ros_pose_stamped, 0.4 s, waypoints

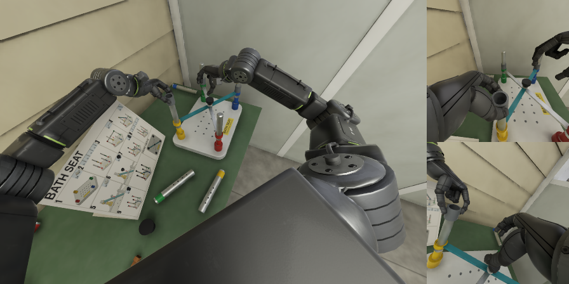R 564 -248 316, 30 25 -92, 94 8 33, 49, tips 12 9 104, 20 70 106, 5 69 105, -8 34 55, -18 33 50. L 601 -112 292, -26 -54 -80, -90 43 0, 28, tips 11 -18 105, 19 -57 105, 5 -59 105, -8 -36 47, -18 -35 43. Base. Camera 117 -37 654, 49 -28 -82, -49 -87 0
right_pose: {position: {x: 0.5636, y: -0.2478, z: 0.3162}, orientation: {x: 0.648, y: 0.735, z: 0.196, w: 0.029}}
right_gripper: {position: 0.0486}
right_thumb: {thumb_x: 0.0124, thumb_y: 0.0086, thumb_z: 0.1044}
right_index: {index_x: 0.0198, index_y: 0.0701, index_z: 0.1056}
right_middle: {middle_x: 0.0050, middle_y: 0.0694, middle_z: 0.1055}
right_ring: {ring_x: -0.0079, ring_y: 0.0343, ring_z: 0.0553}
right_little: {little_x: -0.0180, little_y: 0.0330, little_z: 0.0499}
left_pose: {position: {x: 0.6014, y: -0.1117, z: 0.2919}, orientation: {x: 0.505, y: -0.804, z: 0.167, w: 0.265}}
left_gripper: {position: 0.0279}
left_thumb: {thumb_x: 0.0114, thumb_y: -0.0176, thumb_z: 0.1045}
left_index: {index_x: 0.0192, index_y: -0.0573, index_z: 0.1048}
left_middle: {middle_x: 0.0052, middle_y: -0.0590, middle_z: 0.1052}
left_ring: {ring_x: -0.0081, ring_y: -0.0359, ring_z: 0.0467}
left_little: {little_x: -0.0183, little_y: -0.0351, little_z: 0.0425}
base: {forward: 0.0000, left: 0.0000, turn_left: 0.000}

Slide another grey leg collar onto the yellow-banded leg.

right_pose: {position: {x: 0.5636, y: -0.2478, z: 0.3162}, orientation: {x: 0.648, y: 0.735, z: 0.196, w: 0.030}}
right_thumb: {thumb_x: 0.0125, thumb_y: 0.0086, thumb_z: 0.1043}
right_index: {index_x: 0.0198, index_y: 0.0694, index_z: 0.1056}
right_middle: {middle_x: 0.0050, middle_y: 0.0695, middle_z: 0.1055}
right_ring: {ring_x: -0.0079, ring_y: 0.0343, ring_z: 0.0554}
right_little: {little_x: -0.0178, little_y: 0.0330, little_z: 0.0499}
left_pose: {position: {x: 0.6023, y: -0.1113, z: 0.2653}, orientation: {x: 0.505, y: -0.804, z: 0.167, w: 0.265}}
left_gripper: {position: 0.0124}
left_thumb: {thumb_x: 0.0130, thumb_y: -0.0309, thumb_z: 0.1023}
left_index: {index_x: 0.0184, index_y: -0.0511, index_z: 0.1032}
left_middle: {middle_x: 0.0051, middle_y: -0.0527, middle_z: 0.1032}
left_ring: {ring_x: -0.0083, ring_y: -0.0352, ring_z: 0.0473}
left_little: {little_x: -0.0181, little_y: -0.0351, little_z: 0.0425}
base: {forward: -0.0001, left: 0.0003, turn_left: 0.000}
